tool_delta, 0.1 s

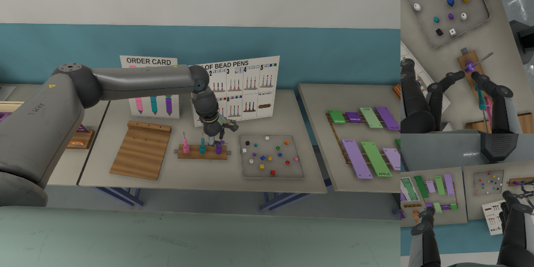R 511 227 251, 0 100 0, -100 0 4, 126, tips 0 -75 145, 23 74 147, 0 74 147, -23 74 147. L 78 635 357, 28 96 -5, -50 11 -86, 11, tips 0 17 144, 23 -97 134, 0 -12 146, -23 -97 134. Base. Head 2 59. Camera 763, 0 86 52, 100 0 0

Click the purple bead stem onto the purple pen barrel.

R500500500500500500500 L500500500500500500525t500512501i500494495m500486501r500494496 B500500500
